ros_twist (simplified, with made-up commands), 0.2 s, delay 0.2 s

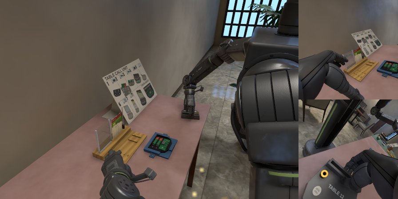R 358 -429 29, -3 6 -100, -39 92 7, 14, tips 13 25 104, 19 52 105, 4 51 105, -8 33 51, -17 33 46. L 379 195 182, 9 -61 -78, -86 35 -36, 81, tips 13 10 103, 18 -89 104, 3 -89 105, -11 -90 102, -24 -88 86. Base. Camera 121 520 630, 43 -77 -47, -88 -48 0

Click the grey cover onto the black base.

right_twist: {linear: {x: 0.000, y: 0.007, z: 0.040}, angular: {x: 0.05, y: 0.01, z: -0.13}}
right_gripper: {position: 0.000}
right_thumb: {thumb_x: 0.000, thumb_y: 0.000, thumb_z: 0.000}
right_index: {index_x: 0.000, index_y: 0.000, index_z: 0.000}
right_middle: {middle_x: 0.000, middle_y: 0.000, middle_z: 0.000}
right_ring: {ring_x: 0.000, ring_y: 0.000, ring_z: 0.000}
right_little: {little_x: 0.000, little_y: 0.000, little_z: 0.000}
left_twist: {linear: {x: 0.000, y: 0.000, z: 0.000}, angular: {x: 0.00, y: 0.00, z: 0.00}}
left_gripper: {position: 0.081}
left_thumb: {thumb_x: 0.000, thumb_y: 0.000, thumb_z: 0.000}
left_index: {index_x: 0.000, index_y: 0.000, index_z: 0.000}
left_middle: {middle_x: 0.000, middle_y: 0.000, middle_z: 0.000}
left_ring: {ring_x: 0.000, ring_y: 0.000, ring_z: 0.000}
left_little: {little_x: 0.000, little_y: 0.000, little_z: 0.000}
cmd_vel: {linear: {x: 0.000, y: 0.000}, angular: {z: 0.00}}
